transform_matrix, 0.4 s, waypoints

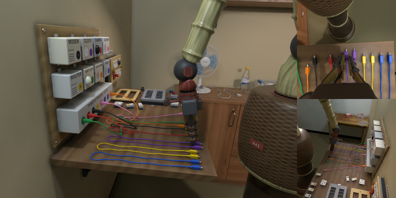R 422 -110 23, -19 7 -98, 48 88 -3, 11. Base. Camera 859 451 405, -38 -87 -31, -92 38 4
matrix: -0.856 0.482 -0.189 0.422 0.478 0.876 0.068 -0.110 0.198 -0.032 -0.980 0.023; gripper: 0.011
base: 0.000 0.000 0.000

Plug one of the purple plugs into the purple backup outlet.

matrix: -0.713 0.682 -0.164 0.450 0.673 0.731 0.115 -0.148 0.199 -0.028 -0.980 0.160; gripper: 0.000
